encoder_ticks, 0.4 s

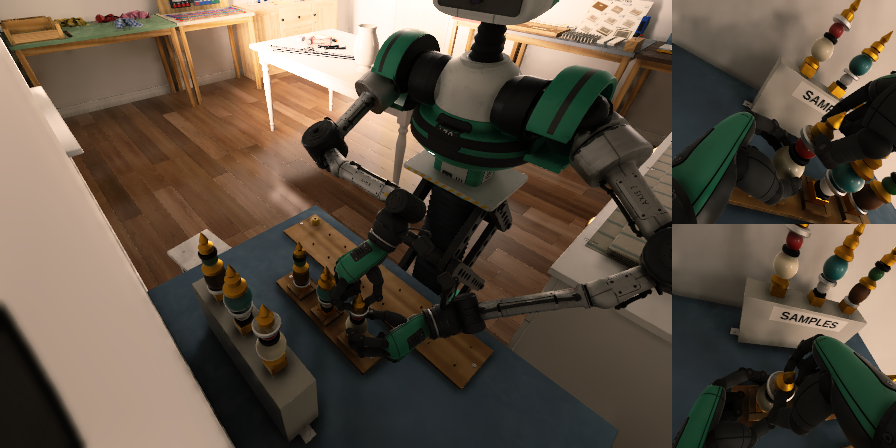R joints 66 6 -79 92 21 -94 107, 495 109 131, 13 23 -96, 91 -42 3, 14, tips 17 26 108, 18 66 108, 6 43 66, -10 41 59, -22 40 53. L joints 61 62 -102 106 114 28 33, 496 116 74, 31 -89 -33, -94 -33 1, 38, tips 15 -16 124, 24 -69 125, 7 -70 125, -10 -43 56, -22 -42 51. Torso joints 294. Base. Camera 797 381 702, -50 -56 -66, -75 66 1
2803,2121,1145,3099,2289,978,3264,14,17,26,108,18,66,108,6,43,66,-10,41,59,-22,40,53,2741,2749,884,3254,3349,2364,2423,38,15,-16,124,24,-69,125,7,-70,125,-10,-43,56,-22,-42,51,294,0,0,2048

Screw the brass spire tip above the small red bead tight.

2836,2273,1147,3146,2508,1340,2799,21,17,22,107,17,72,108,6,43,72,-10,40,65,-22,38,57,2741,2751,885,3255,3345,2365,2426,24,16,-48,116,23,-56,122,6,-54,119,-10,-43,56,-21,-42,51,294,0,0,2048
